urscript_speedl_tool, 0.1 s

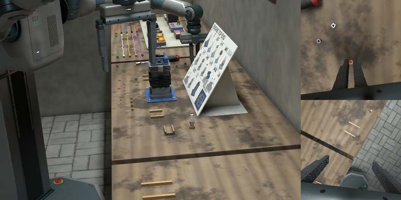R -80 385 1292, 0 100 0, -91 0 -40, 128. L 177 709 2268, 0 100 0, 100 0 8, 13. Base. Camera 734, -2 36 93, 100 6 0

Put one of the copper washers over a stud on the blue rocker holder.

speedl(in_tool([0.000, 0.000, 0.000, 0.00, 0.00, 0.00]), a=5) # right
rq_move(0) # right
speedl(in_tool([-0.128, -0.070, -0.221, 0.00, 0.00, 0.00]), a=5) # left
rq_move(255) # left
set_base([0.000, 0.000, 0.00])
